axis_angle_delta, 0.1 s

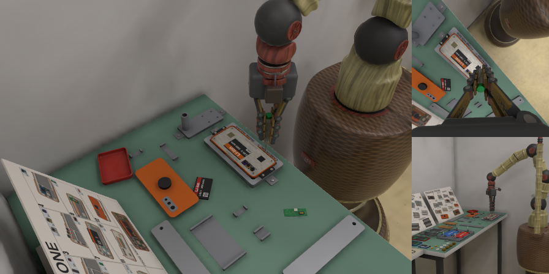R 437 57 954, -1 1 -100, -84 54 1, 10. Base. Camera 843 512 1567, -33 -61 -72, -86 51 -4

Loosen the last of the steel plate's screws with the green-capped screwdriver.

position: 0.2 -1.6 0.0; rotation: -0.03 0.01 -1.00 29.5; gripper: 0.0
base: 0.0 0.0 0.0
